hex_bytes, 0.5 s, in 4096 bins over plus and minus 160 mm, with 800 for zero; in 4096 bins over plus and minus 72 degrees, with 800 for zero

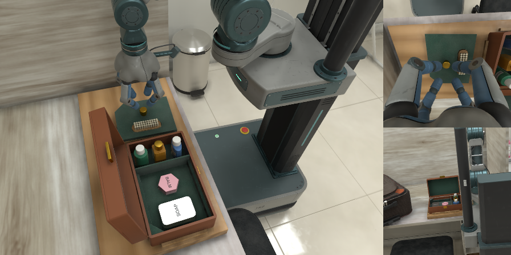R -111 585 573, 1 100 -1, -48 0 -88, 37, tips 0 -28 157, 28 0 158, 0 28 158, -28 0 157. Base. Camera 698, 4 78 63, 100 -5 0

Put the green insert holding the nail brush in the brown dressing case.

7EA7F28AF800800800C3A800800800800800800800800800800800800800800800
